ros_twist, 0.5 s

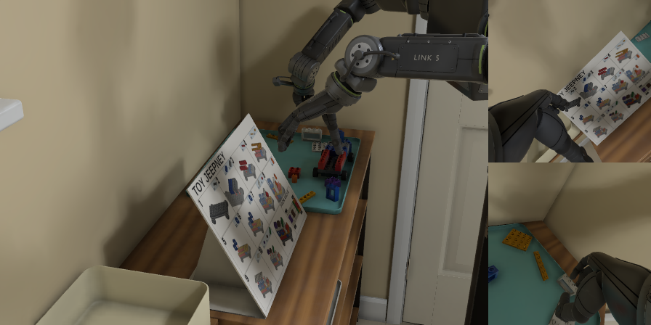R 354 -504 899, 1 0 -100, -21 -98 0, 15, tips 15 20 91, 14 59 91, 5 37 63, -8 34 55, -18 32 50. L 483 258 1119, 0 0 -100, -91 42 0, 81, tips 13 10 103, 18 -89 104, 3 -90 105, -11 -90 102, -24 -88 86. Base. Camera 721 1302 1570, -10 -91 -41, -99 11 -1

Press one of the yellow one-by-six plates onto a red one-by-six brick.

right_twist: {linear: {x: 0.046, y: -0.109, z: -0.069}, angular: {x: 0.01, y: 0.00, z: -0.71}}
right_gripper: {position: 0.015}
right_thumb: {thumb_x: 0.000, thumb_y: 0.000, thumb_z: 0.000}
right_index: {index_x: 0.000, index_y: 0.000, index_z: 0.000}
right_middle: {middle_x: 0.000, middle_y: 0.000, middle_z: 0.000}
right_ring: {ring_x: 0.000, ring_y: 0.000, ring_z: 0.000}
right_little: {little_x: 0.000, little_y: 0.000, little_z: 0.000}
left_twist: {linear: {x: 0.000, y: 0.000, z: 0.000}, angular: {x: 0.00, y: 0.00, z: 0.00}}
left_gripper: {position: 0.081}
left_thumb: {thumb_x: 0.000, thumb_y: 0.000, thumb_z: 0.000}
left_index: {index_x: 0.000, index_y: 0.000, index_z: 0.000}
left_middle: {middle_x: 0.000, middle_y: 0.000, middle_z: 0.000}
left_ring: {ring_x: 0.000, ring_y: 0.000, ring_z: 0.000}
left_little: {little_x: 0.000, little_y: 0.000, little_z: 0.000}
cmd_vel: {linear: {x: 0.000, y: 0.000}, angular: {z: 0.000}}
